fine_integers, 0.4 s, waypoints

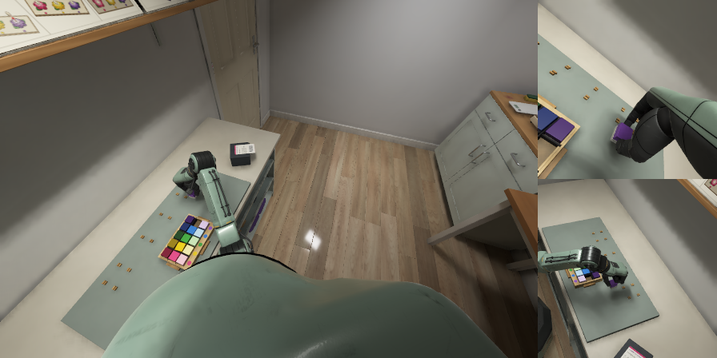R 665 69 100, 2 -1 -100, 74 68 1, 15, tips 20 32 149, 21 77 150, 8 54 76, -13 51 67. Base. Camera 96 -35 787, 54 -28 -79, -46 -89 0
66477,6880,9963,12550,28571,21,1507,1954,3164,14855,2078,7729,15010,844,5434,7571,-1340,5138,6737,0,0,0

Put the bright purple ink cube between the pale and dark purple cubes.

57175,8791,9717,12837,28588,37,0,2061,4479,14527,2276,6346,14638,843,5459,7574,-1335,5062,6783,33,0,0
